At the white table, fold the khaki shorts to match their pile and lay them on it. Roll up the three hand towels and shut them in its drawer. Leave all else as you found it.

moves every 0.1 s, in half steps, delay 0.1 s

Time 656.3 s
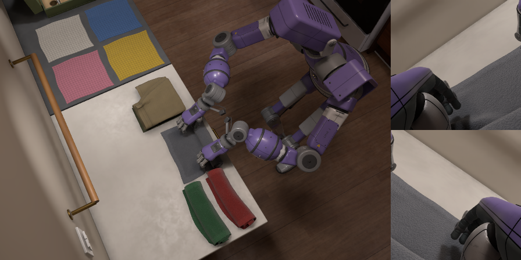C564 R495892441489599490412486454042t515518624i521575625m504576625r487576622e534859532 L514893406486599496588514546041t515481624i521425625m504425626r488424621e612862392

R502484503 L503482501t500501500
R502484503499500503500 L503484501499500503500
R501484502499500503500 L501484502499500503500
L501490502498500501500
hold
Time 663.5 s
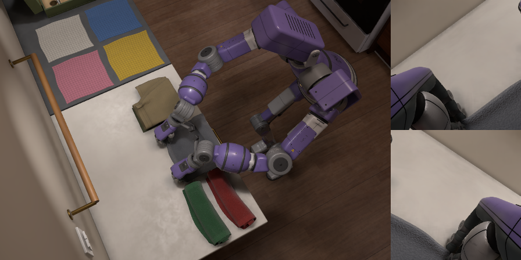C564 R468901427501600496409500459001t514535625i520552626m503550626r487548622e518857509 L484901390498600503591500541000t515463624i521448626m505451625r488453622e582858388

Rm502485491
hold
Rt506544476
Lt505460478
hold
R494506502501500502500 L494504502
R489502502499500503500 L489502502498500504500m500514492
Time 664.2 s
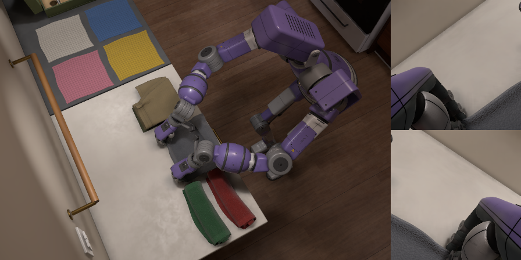C564 R467900427501600497409499459000t515536625i521552626m504550627r487548622e518857509 L484901391498600503591501541000t515463624i522448626m505451626r488453622e582858389

R482500502497500507500 L482498502497500507500i496526487
R478498503497500509500 L479494502496498508500
R476496500497500509500t506543476 L477494498496498508500
R474496498497500509500 L476496497495500511500t506460478i496526486
R476496492495500511500 L477496494495500511500
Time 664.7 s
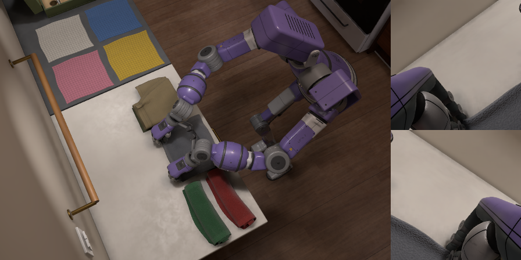C564 R462900427494600494409492459000t515536625i521552626m504550627r487548622e518857510 L479900390491600500591508542000t514463624i522448626m503451625r488453622e580858391

R476498492495500511500 L478498493495498511500
R476498492495498511500 L477498491495498511500
R474498491495498511500 L477500491495500511500
R474500491495500511500 L477500491495500511500
R476500490495500511500 L476500490494498509500
